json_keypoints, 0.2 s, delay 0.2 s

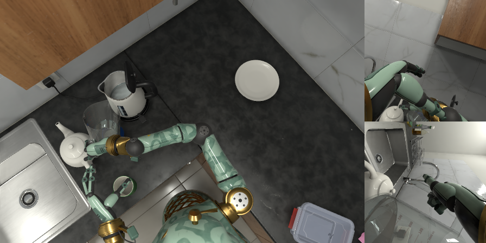R 521 75 273, 76 7 -65, 12 96 24, 0, tips 55 81 66, 19 38 53, 4 39 47. L 347 57 456, 57 -76 -32, -82 -51 -26, 81, tips 13 10 103, 18 -89 104, 3 -89 105. Camera 203 -71 1191, 19 -14 -97, -61 -79 0
{"right": {"points": [430.2, 66.4, 350.3, 520.1, 65.4, 270.1, 522.4, 84.7, 275.0], "thumb": [54.9, 80.6, 66.5], "index": [18.9, 38.0, 52.5], "middle": [4.0, 38.8, 47.0]}, "left": {"points": [277.8, 147.2, 494.0, 305.6, 30.8, 442.9, 387.9, 82.2, 469.4], "thumb": [12.7, 10.3, 103.3], "index": [17.8, -89.0, 104.3], "middle": [3.4, -89.5, 105.3]}}

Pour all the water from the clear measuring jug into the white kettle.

{"right": {"points": [438.5, 63.9, 354.3, 527.0, 63.1, 272.6, 529.8, 82.2, 277.9], "thumb": [54.2, 80.3, 67.5], "index": [19.4, 39.5, 48.5], "middle": [4.1, 41.9, 43.9]}, "left": {"points": [277.6, 147.5, 494.0, 305.4, 31.2, 442.9, 387.6, 82.6, 469.5]}}
